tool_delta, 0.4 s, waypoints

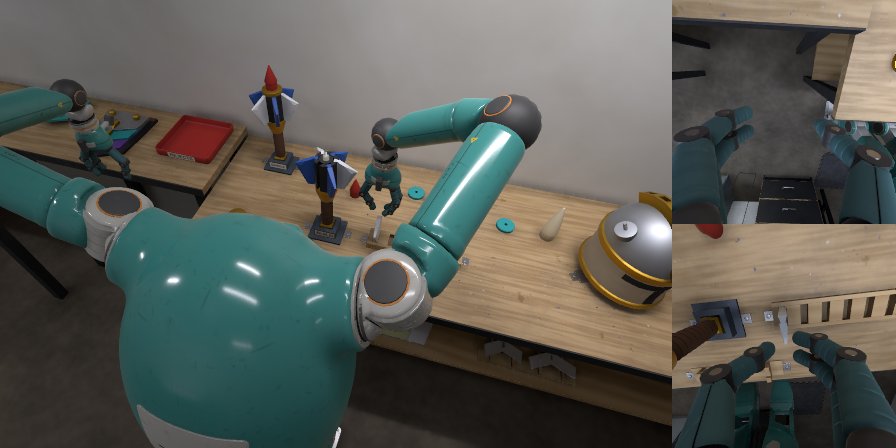R 116 792 722, 1 100 -1, 94 -1 -33, 19, tips 0 -19 146, 12 17 147, -12 17 147. L -607 751 815, 0 100 1, 96 0 -28, 68, tips 0 43 146, 12 -42 147, -12 -42 147. Base. Camera 948, 0 77 64, 100 0 0

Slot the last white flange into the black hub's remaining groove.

R493501547500500494500t500500500i500500500m500500500 L500500500500500500499t500500500i500500500m500500500 B500500500
